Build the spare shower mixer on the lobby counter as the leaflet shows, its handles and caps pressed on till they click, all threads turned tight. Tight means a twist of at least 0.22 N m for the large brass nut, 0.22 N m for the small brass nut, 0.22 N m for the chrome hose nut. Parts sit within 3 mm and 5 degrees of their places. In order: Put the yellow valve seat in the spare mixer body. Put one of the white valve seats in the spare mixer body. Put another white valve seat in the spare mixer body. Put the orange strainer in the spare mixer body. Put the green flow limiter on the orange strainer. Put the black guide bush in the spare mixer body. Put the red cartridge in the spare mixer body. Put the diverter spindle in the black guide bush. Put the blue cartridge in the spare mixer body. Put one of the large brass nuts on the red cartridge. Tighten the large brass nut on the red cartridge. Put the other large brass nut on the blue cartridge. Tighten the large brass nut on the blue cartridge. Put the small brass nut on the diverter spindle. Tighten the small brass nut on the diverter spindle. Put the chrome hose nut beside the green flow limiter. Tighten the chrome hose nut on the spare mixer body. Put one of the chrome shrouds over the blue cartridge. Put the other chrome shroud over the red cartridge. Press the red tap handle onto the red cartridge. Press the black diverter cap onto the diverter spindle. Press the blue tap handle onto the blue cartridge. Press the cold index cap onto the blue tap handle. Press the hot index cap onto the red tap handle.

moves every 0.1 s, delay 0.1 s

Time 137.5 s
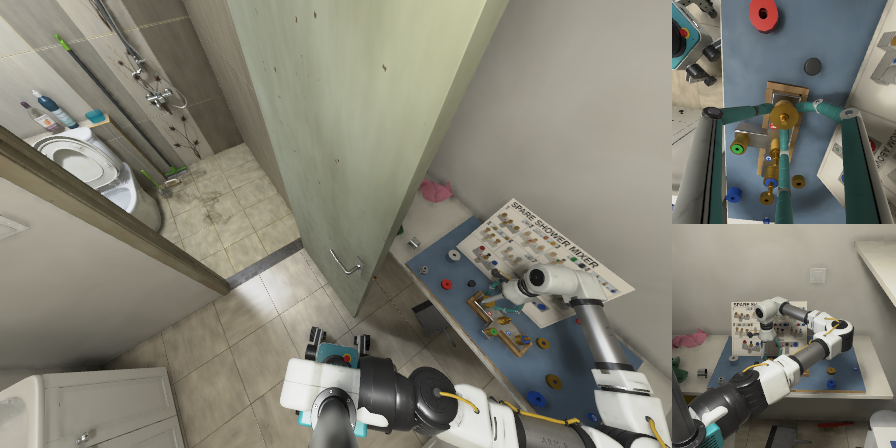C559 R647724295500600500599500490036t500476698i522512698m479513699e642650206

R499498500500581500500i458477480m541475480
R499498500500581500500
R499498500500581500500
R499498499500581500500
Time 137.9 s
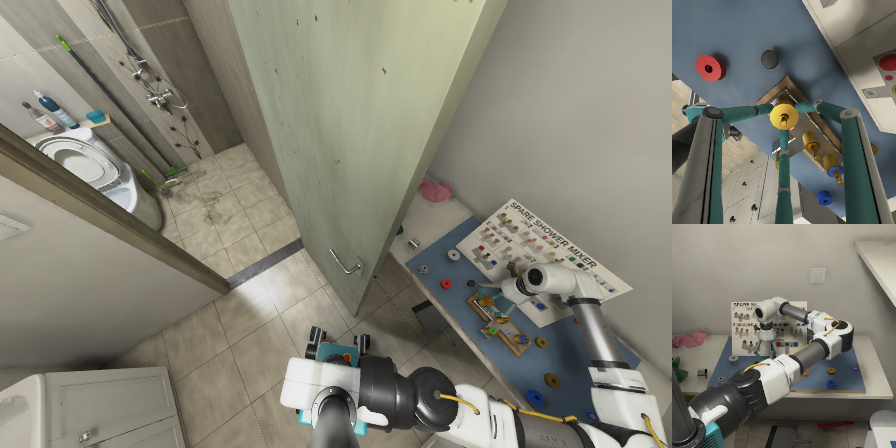C559 R647724296500600500565500424036t500476698i522513698m479513699e642650206

R499498499500582500500e500502501
R499498499500582500500
R499498499500582500500
R499498499500581500500
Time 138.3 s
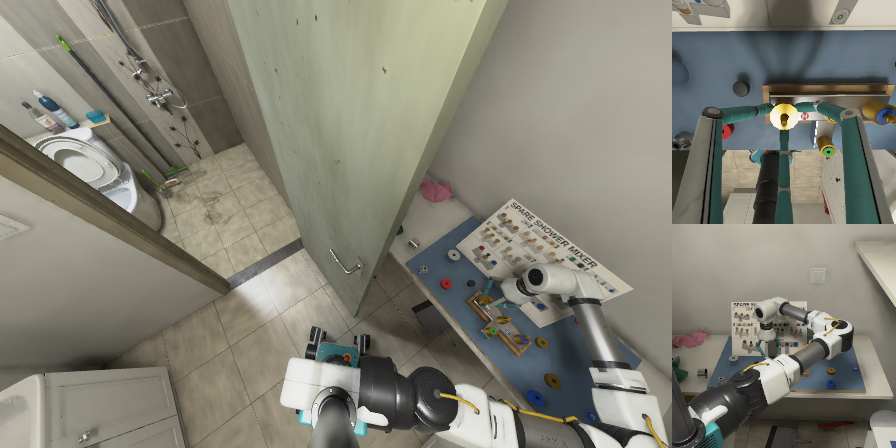C559 R647724295500600500483500402036t500476698i522513698m479513699e642650206

R499498499500581500500
R499498499500581500500
R499498499500581500500t500531489i457477480e500501500
R498498499500581500500
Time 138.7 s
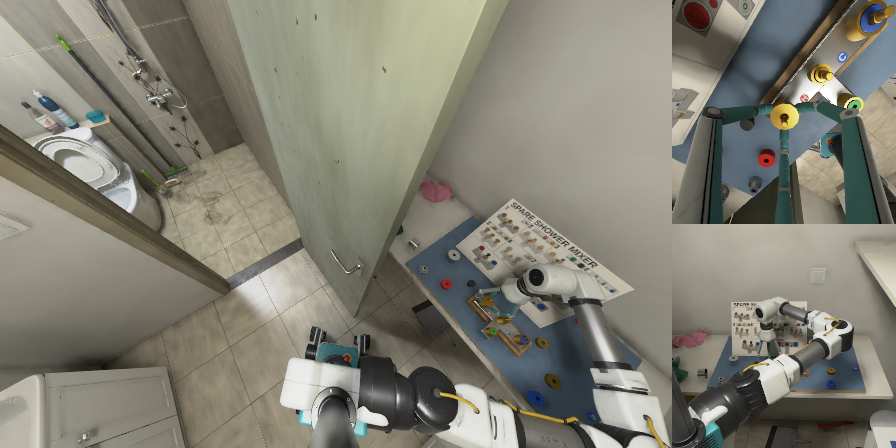C559 R647724295500600500413500450036t500476698i522513698m479513699e642649206

R498498499500581500500
R498498499499581500500
R498498499499581500500
R498498499500581500500t500523492i467483486m532481486e500501500
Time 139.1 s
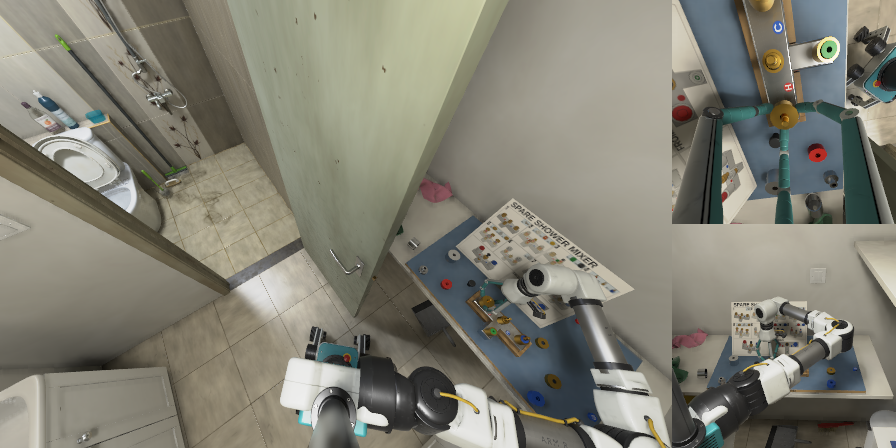C559 R647724295500600500406500534036t500476698i521513699m479512699e642649206

R498498499500581499500t500508498i489494497m511493497
R498498499500578499500t500499500i501500500m500501500
R498498499500559500500t500499500i501501500m499501500
R498498500500533500500t500499500i501501500m499500500
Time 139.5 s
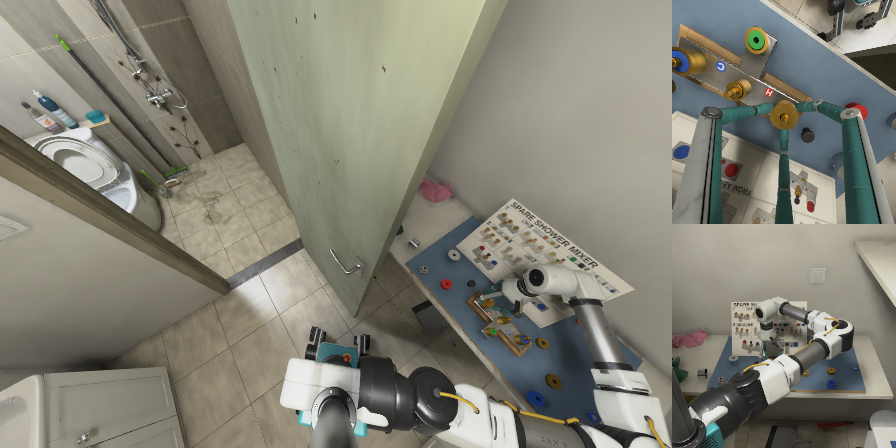C559 R647724295500600500465500594040t500474698i523513699m478514699e642649206

R499499500500494500500t500498500i501502500m498500500
R499499499500460500500
R499499499500436500500e500502499
R499498499500426500500i502500500m498501500
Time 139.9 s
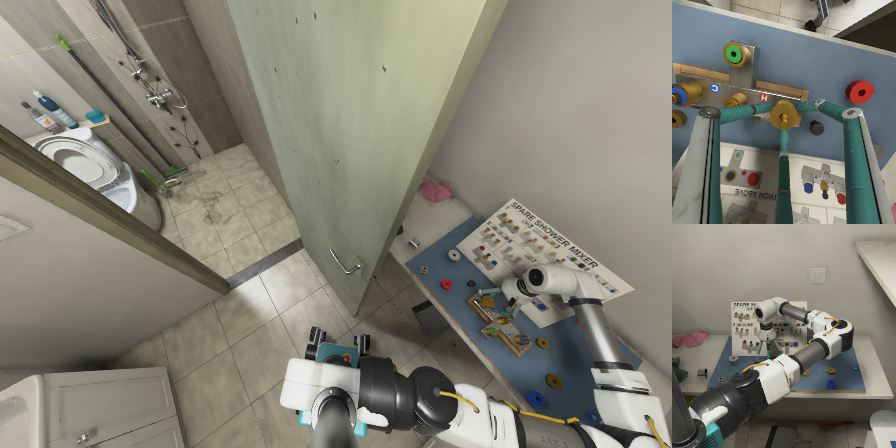C559 R647724295500600500460500592044t500472698i524515699m476514699e642649206

R499498499500422500500t500499501m498501500
R499498500500421500500t500498501
R498499499500420500500
R498499499500420500500m499500500e500501499
